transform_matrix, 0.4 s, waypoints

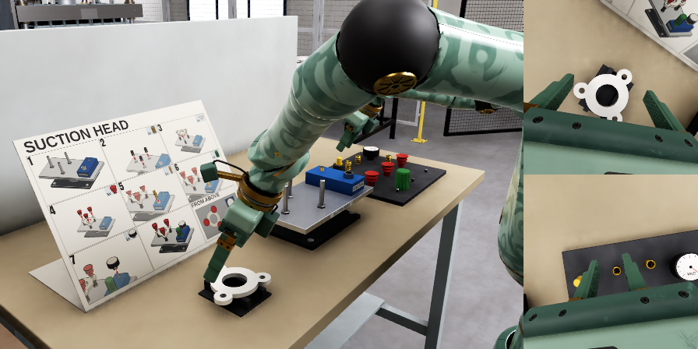R 606 -262 86, 45 -1 -89, -4 -100 -1, 36. L 516 402 76, 41 11 -91, 26 -97 -1, 110. Base. Camera 75 951 482, 52 -78 -35, -83 -56 0
right matrix: 0.890 -0.035 0.454 0.606 -0.036 -0.999 -0.007 -0.262 0.454 -0.011 -0.891 0.086; gripper: 0.036
left matrix: 0.875 0.258 0.409 0.516 0.231 -0.966 0.115 0.402 0.425 -0.006 -0.905 0.076; gripper: 0.110
base: 0.000 0.000 0.000

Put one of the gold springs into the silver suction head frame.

right matrix: 0.890 -0.039 0.454 0.596 -0.037 -0.999 -0.012 -0.264 0.454 -0.006 -0.891 0.073
left matrix: 0.877 0.256 0.406 0.515 0.230 -0.967 0.112 0.401 0.421 -0.005 -0.907 0.073
